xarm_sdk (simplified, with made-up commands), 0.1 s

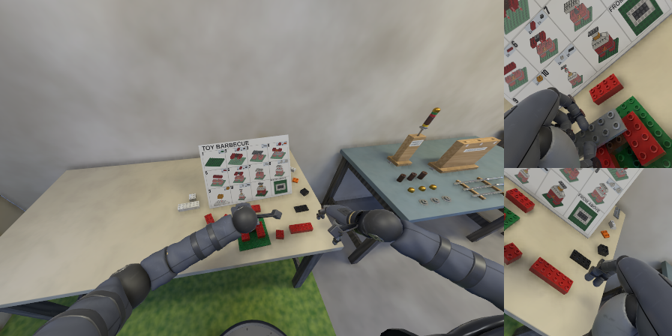R 401 -321 123, 0 1 -100, 100 6 0, 82, tips 15 -2 124, 24 95 125, 6 95 125, -10 40 66, -22 39 59. L 498 -40 60, 0 0 -100, -100 -2 0, 8, tips 17 -31 107, 18 -62 108, 6 -45 63, -10 -43 57, -22 -42 51. Base. Head -8 41. Camera 133 -13 679, 74 -10 -66, -13 -99 0
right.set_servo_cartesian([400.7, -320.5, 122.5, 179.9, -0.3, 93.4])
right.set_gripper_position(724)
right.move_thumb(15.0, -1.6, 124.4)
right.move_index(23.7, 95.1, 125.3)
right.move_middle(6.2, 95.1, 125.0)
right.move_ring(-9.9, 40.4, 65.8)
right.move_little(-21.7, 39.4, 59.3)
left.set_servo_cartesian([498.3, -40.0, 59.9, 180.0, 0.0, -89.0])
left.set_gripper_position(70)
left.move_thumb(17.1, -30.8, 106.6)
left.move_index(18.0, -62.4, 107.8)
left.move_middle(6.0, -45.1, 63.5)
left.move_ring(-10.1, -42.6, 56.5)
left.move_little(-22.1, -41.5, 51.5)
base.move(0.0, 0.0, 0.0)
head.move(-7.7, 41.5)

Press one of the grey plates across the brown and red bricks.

right.set_servo_cartesian([400.7, -319.7, 122.6, 179.9, -0.3, 93.4])
right.set_gripper_position(728)
right.move_index(23.7, 95.3, 125.2)
right.move_middle(6.2, 95.3, 125.0)
right.move_ring(-9.9, 40.4, 65.6)
right.move_little(-21.5, 39.3, 59.4)
left.set_servo_cartesian([495.4, -54.9, 47.8, 180.0, 0.1, -86.0])
left.set_gripper_position(0)
left.move_thumb(17.1, -32.8, 105.6)
left.move_index(18.0, -59.4, 106.8)
left.move_middle(7.0, -45.1, 63.5)
left.move_ring(-10.1, -43.6, 55.5)
left.move_little(-21.8, -41.5, 51.5)
